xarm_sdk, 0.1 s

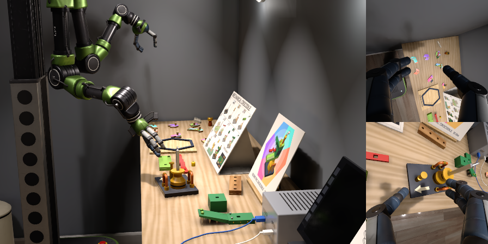R 436 -457 125, 57 -37 -73, 8 -86 50, 73, tips 0 -46 146, 12 45 146, -12 44 146. L 422 458 445, 33 23 -91, 93 -26 27, 63, tips 0 41 145, 12 -40 146, -12 -40 146. Base. Camera 382 -2247 650, 8 97 -23, 100 -9 -1
right.set_servo_cartesian([436.4, -456.9, 125.2, 145.6, -27.6, 22.8])
right.set_gripper_position(493)
right.move_thumb(0.0, -45.7, 145.7)
right.move_index(11.5, 44.6, 146.4)
right.move_middle(-11.5, 44.5, 146.4)
left.set_servo_cartesian([421.7, 458.1, 445.2, 163.5, -17.6, 79.4])
left.set_gripper_position(427)
left.move_thumb(0.0, 40.6, 145.0)
left.move_index(11.5, -39.7, 146.4)
left.move_middle(-11.5, -39.8, 146.4)
base.move(0.0, 0.0, 0.0)

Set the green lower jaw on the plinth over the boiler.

right.set_servo_cartesian([441.1, -424.1, 110.8, 160.7, -39.2, 0.1])
right.set_gripper_position(494)
right.move_thumb(0.0, -46.0, 145.7)
right.move_index(11.5, 44.9, 146.4)
right.move_middle(-11.5, 44.0, 146.4)
left.set_servo_cartesian([421.7, 457.9, 445.3, 163.5, -17.6, 79.4])
left.set_gripper_position(432)
left.move_thumb(0.0, 40.8, 145.0)
left.move_index(11.5, -40.0, 146.4)
left.move_middle(-11.5, -40.8, 146.4)
